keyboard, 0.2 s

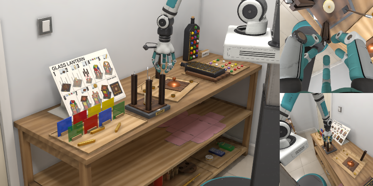R 130 754 2101, -1 100 -1, 68 2 73, 44, tips 0 -30 147, 28 -9 147, 17 24 146, -17 24 146, -28 -9 147. Base. Camera 988, 0 39 92, 100 -1 0

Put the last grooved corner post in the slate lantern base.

> r9 w13 q1 z2 thumb 0 -1 0 index 1 0 0 little -1 0 0
